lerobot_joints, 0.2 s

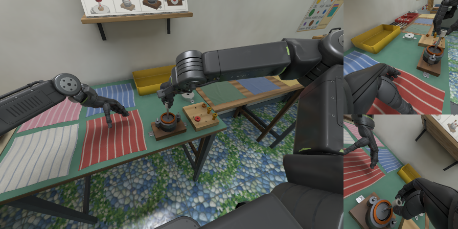R joints 121 51 -111 126 -110 67 -108, 485 -141 153, 3 0 -100, 99 15 3, 11, tips 13 26 104, 20 51 105, 5 49 106, -8 36 49, -18 35 44. L joints 90 34 -90 81 113 -64 15, 536 51 85, -52 -23 -83, -72 63 28, 81, tips 13 10 103, 18 -89 104, 3 -90 105, -11 -90 102, -24 -88 86. Torso joints 596. Base. Head -20 45. Camera 130 -28 468, 66 -24 -71, -34 -94 0
{"right_j1.pos": 121.1, "right_j2.pos": 51.2, "right_j3.pos": -110.8, "right_j4.pos": 126.3, "right_j5.pos": -109.5, "right_j6.pos": 66.6, "right_j7.pos": -107.7, "right_grip.pos": 13, "right_thumb_x.pos": 12.7, "right_thumb_y.pos": 26.4, "right_thumb_z.pos": 104.2, "right_index_x.pos": 19.6, "right_index_y.pos": 51.1, "right_index_z.pos": 105.3, "right_middle_x.pos": 4.8, "right_middle_y.pos": 48.6, "right_middle_z.pos": 105.7, "right_ring_x.pos": -8.1, "right_ring_y.pos": 35.9, "right_ring_z.pos": 48.8, "right_little_x.pos": -18.0, "right_little_y.pos": 34.9, "right_little_z.pos": 44.5, "left_j1.pos": 89.5, "left_j2.pos": 33.8, "left_j3.pos": -89.8, "left_j4.pos": 81.3, "left_j5.pos": 113.4, "left_j6.pos": -64.2, "left_j7.pos": 14.8, "left_grip.pos": 100, "left_thumb_x.pos": 12.6, "left_thumb_y.pos": 10.4, "left_thumb_z.pos": 103.3, "left_index_x.pos": 17.7, "left_index_y.pos": -89.1, "left_index_z.pos": 104.2, "left_middle_x.pos": 3.4, "left_middle_y.pos": -89.6, "left_middle_z.pos": 105.2, "left_ring_x.pos": -10.5, "left_ring_y.pos": -90.1, "left_ring_z.pos": 102.1, "left_little_x.pos": -23.7, "left_little_y.pos": -87.9, "left_little_z.pos": 85.7, "t1.pos": 595.6, "forward.pos": 0.0, "left.pos": 0.0, "turn_left.pos": 0.0, "pan.pos": -20.0, "tilt.pos": 44.9}

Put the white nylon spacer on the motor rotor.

{"right_j1.pos": 121.8, "right_j2.pos": 50.9, "right_j3.pos": -112.3, "right_j4.pos": 126.7, "right_j5.pos": -110.1, "right_j6.pos": 65.8, "right_j7.pos": -106.8, "right_grip.pos": 0, "right_thumb_x.pos": 12.9, "right_thumb_y.pos": 33.0, "right_thumb_z.pos": 102.4, "right_index_x.pos": 19.1, "right_index_y.pos": 46.5, "right_index_z.pos": 103.8, "right_middle_x.pos": 4.7, "right_middle_y.pos": 45.3, "right_middle_z.pos": 104.4, "right_ring_x.pos": -8.1, "right_ring_y.pos": 35.9, "right_ring_z.pos": 48.8, "right_little_x.pos": -17.9, "right_little_y.pos": 34.5, "right_little_z.pos": 43.8, "left_j1.pos": 89.6, "left_j2.pos": 33.8, "left_j3.pos": -89.8, "left_j4.pos": 81.3, "left_j5.pos": 113.5, "left_j6.pos": -64.3, "left_j7.pos": 14.9, "left_grip.pos": 100, "left_thumb_x.pos": 12.6, "left_thumb_y.pos": 10.4, "left_thumb_z.pos": 103.3, "left_index_x.pos": 17.7, "left_index_y.pos": -89.1, "left_index_z.pos": 104.2, "left_middle_x.pos": 3.4, "left_middle_y.pos": -89.6, "left_middle_z.pos": 105.2, "left_ring_x.pos": -10.5, "left_ring_y.pos": -90.1, "left_ring_z.pos": 102.1, "left_little_x.pos": -23.7, "left_little_y.pos": -87.9, "left_little_z.pos": 85.7, "t1.pos": 595.0, "forward.pos": 0.0, "left.pos": 0.1, "turn_left.pos": 0.0, "pan.pos": -20.0, "tilt.pos": 44.9}
